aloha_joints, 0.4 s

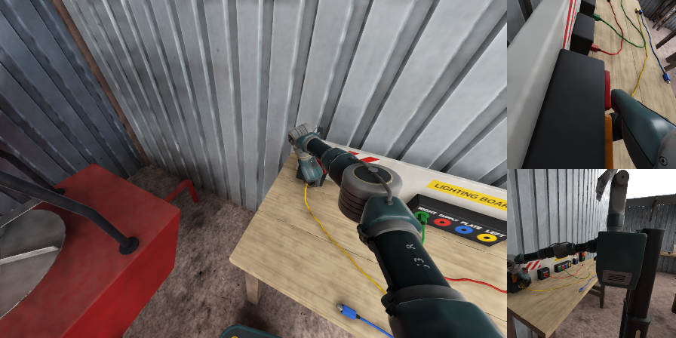R joints 79 1 -99 29 -103 92 -20, 680 -93 49, 29 12 -95, -56 -78 -28, 13, tips 12 44 122, 23 71 126, 5 71 126, -10 43 56, -22 42 51. Torso joints 718. Base. Camera 119 15 623, 69 16 -71, 22 -97 0
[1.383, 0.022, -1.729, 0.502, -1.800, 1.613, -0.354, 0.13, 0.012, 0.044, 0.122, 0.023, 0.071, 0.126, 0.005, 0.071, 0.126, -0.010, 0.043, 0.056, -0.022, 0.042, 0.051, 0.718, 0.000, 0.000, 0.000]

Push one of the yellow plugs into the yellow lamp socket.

[1.380, 0.005, -1.728, 0.467, -1.800, 1.617, -0.377, 0.00, 0.018, 0.058, 0.115, 0.021, 0.051, 0.121, 0.005, 0.053, 0.120, -0.010, 0.043, 0.056, -0.021, 0.041, 0.052, 0.718, 0.000, 0.000, 0.001]
